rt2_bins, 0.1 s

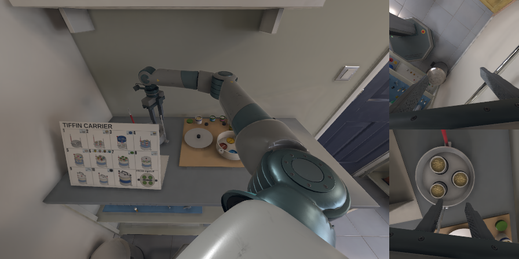R 692 -333 991, 0 0 -100, 38 -93 0, 55. L 198 555 1193, 0 0 -100, 0 100 0, 128. Base. Head -45 41. Camera 113 -58 1459, 53 -53 -66, -70 -71 0

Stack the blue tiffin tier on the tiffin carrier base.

0 127 111 137 129 129 128 151 128 128 128 128 128 128 0 128 128 128 128 128
